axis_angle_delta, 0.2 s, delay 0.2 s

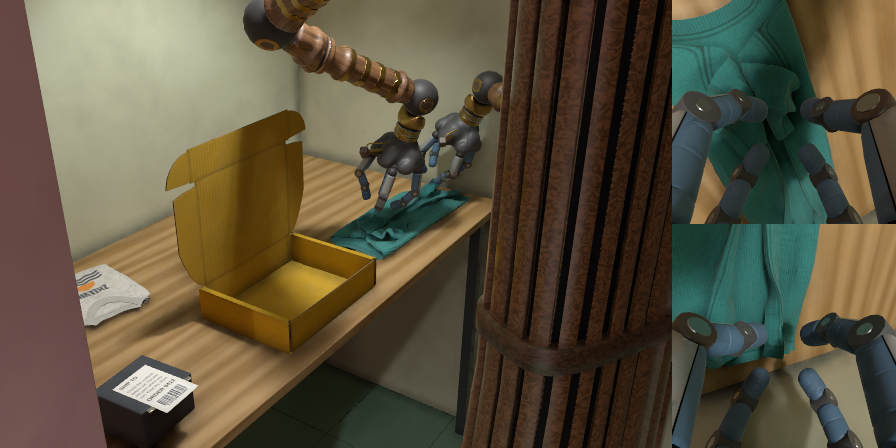R 677 -238 82, 42 22 -88, 88 -33 34, 50, tips 0 -34 179, 34 0 179, 0 35 179, -34 0 179. L 572 -3 89, 27 18 -95, 57 76 31, 50, tips 0 35 179, 34 0 179, 0 -35 179, -34 0 179. Base. Camera -875 864 829, 80 -41 -43, -46 -89 -1

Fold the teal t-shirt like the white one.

right position: -1.5 0.0 2.2; rotation: -0.44 0.90 -0.01 9.5; gripper: 5.0; thumb: 0.0 0.1 0.0; index: 0.0 0.0 0.0; middle: 0.0 -0.1 0.0; ring: 0.1 0.0 0.0
left position: 1.1 -0.5 2.4; rotation: -0.48 0.48 0.74 9.3; thumb: 0.0 0.0 0.0; index: 0.0 0.0 0.0; middle: 0.0 0.0 0.0; ring: 0.0 0.0 0.0
base: 0.0 0.0 0.0
